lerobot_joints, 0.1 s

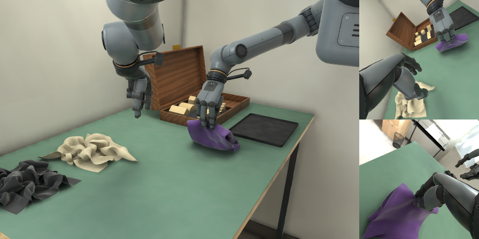R joints 37 62 -67 117 81 -45 -38, 425 -98 877, -1 -2 -100, -1 100 -2, 0, tips 16 37 124, 24 52 125, 6 53 126, -14 43 57. L joints 61 66 -79 110 86 -35 -13, 543 109 959, -1 0 -100, -40 92 0, 52, tips 17 -12 123, 27 -81 124, 6 -81 124, -13 -41 66. Torso joints 761. Base. Camera 42 745 1224, 48 -81 -34, -85 -52 4
{"right_j1.pos": 37.5, "right_j2.pos": 61.8, "right_j3.pos": -67.2, "right_j4.pos": 117.1, "right_j5.pos": 80.8, "right_j6.pos": -44.7, "right_j7.pos": -38.3, "right_grip.pos": 0, "right_thumb_x.pos": 16.1, "right_thumb_y.pos": 36.6, "right_thumb_z.pos": 124.4, "right_index_x.pos": 23.9, "right_index_y.pos": 52.2, "right_index_z.pos": 125.5, "right_middle_x.pos": 5.6, "right_middle_y.pos": 52.7, "right_middle_z.pos": 125.8, "right_ring_x.pos": -13.6, "right_ring_y.pos": 43.1, "right_ring_z.pos": 56.6, "left_j1.pos": 61.3, "left_j2.pos": 65.7, "left_j3.pos": -79.4, "left_j4.pos": 110.3, "left_j5.pos": 86.1, "left_j6.pos": -34.9, "left_j7.pos": -12.8, "left_grip.pos": 55, "left_thumb_x.pos": 16.7, "left_thumb_y.pos": -12.1, "left_thumb_z.pos": 123.2, "left_index_x.pos": 26.7, "left_index_y.pos": -80.9, "left_index_z.pos": 124.4, "left_middle_x.pos": 5.6, "left_middle_y.pos": -81.2, "left_middle_z.pos": 124.3, "left_ring_x.pos": -13.2, "left_ring_y.pos": -40.7, "left_ring_z.pos": 66.5, "t1.pos": 761.2, "forward.pos": 0.0, "left.pos": 0.0, "turn_left.pos": 0.0}

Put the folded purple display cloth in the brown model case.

{"right_j1.pos": 37.4, "right_j2.pos": 63.1, "right_j3.pos": -66.3, "right_j4.pos": 118.1, "right_j5.pos": 82.4, "right_j6.pos": -44.7, "right_j7.pos": -38.9, "right_grip.pos": 0, "right_thumb_x.pos": 21.1, "right_thumb_y.pos": 68.8, "right_thumb_z.pos": 109.7, "right_index_x.pos": 22.0, "right_index_y.pos": 33.6, "right_index_z.pos": 117.5, "right_middle_x.pos": 5.6, "right_middle_y.pos": 36.4, "right_middle_z.pos": 116.5, "right_ring_x.pos": -13.5, "right_ring_y.pos": 42.8, "right_ring_z.pos": 56.5, "left_j1.pos": 61.3, "left_j2.pos": 65.7, "left_j3.pos": -79.4, "left_j4.pos": 110.3, "left_j5.pos": 86.1, "left_j6.pos": -34.9, "left_j7.pos": -12.8, "left_grip.pos": 54, "left_thumb_x.pos": 16.6, "left_thumb_y.pos": -12.1, "left_thumb_z.pos": 123.2, "left_index_x.pos": 26.2, "left_index_y.pos": -81.2, "left_index_z.pos": 124.2, "left_middle_x.pos": 5.6, "left_middle_y.pos": -81.0, "left_middle_z.pos": 124.3, "left_ring_x.pos": -13.3, "left_ring_y.pos": -40.7, "left_ring_z.pos": 66.6, "t1.pos": 761.2, "forward.pos": 0.0, "left.pos": 0.0, "turn_left.pos": 0.0}
